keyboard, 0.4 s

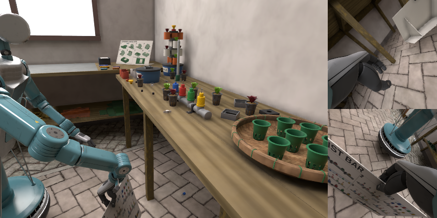R -227 694 660, 22 98 -5, -95 22 22, 0, tips 14 39 124, 23 51 125, 6 52 125. L -509 723 1141, 17 99 -3, -98 17 12, 33, tips 15 -23 124, 24 -71 126, 6 -71 126. Base. Camera 1078, 0 34 94, 100 -1 0

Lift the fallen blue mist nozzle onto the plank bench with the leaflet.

R> a2 f7 w21 e16
